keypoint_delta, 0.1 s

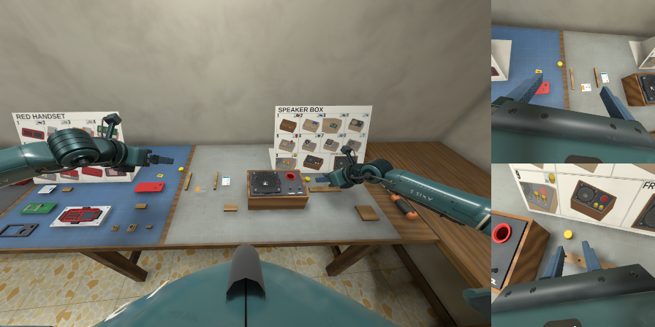R 313 499 448, -31 77 56, 88 1 47, 34. L -296 348 397, 19 71 67, 97 -3 -25, 110. Base. Head 0 43. Camera 565, 0 68 73, 100 0 0

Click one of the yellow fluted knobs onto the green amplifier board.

R488508508495500497494500499 L500500500
